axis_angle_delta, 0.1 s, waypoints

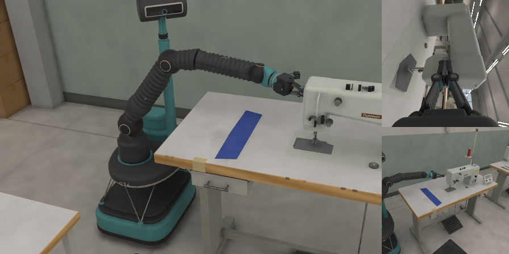R 153 839 900, 40 91 -10, 4 9 100, 0. Camera 1688 1066 1643, -79 -36 -49, -39 92 -6

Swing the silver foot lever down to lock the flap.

position: -1.0 2.9 4.2; rotation: 0.85 -0.35 -0.40 3.8
